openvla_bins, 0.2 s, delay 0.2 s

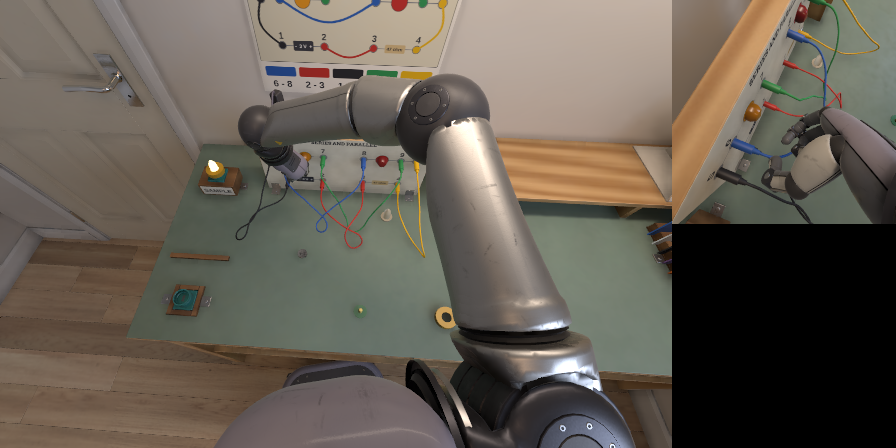R -115 -136 673, -42 -7 90, 80 45 41, 10, tips 15 23 91, 14 55 92, 6 36 62, -8 34 55. Base. Head -8 60. Camera 682, 0 -50 -87

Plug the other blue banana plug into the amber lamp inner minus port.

128 132 103 128 128 128 31 128 128 128 128 128 128 128 128 128 128 128 128 128 128 128 128 128
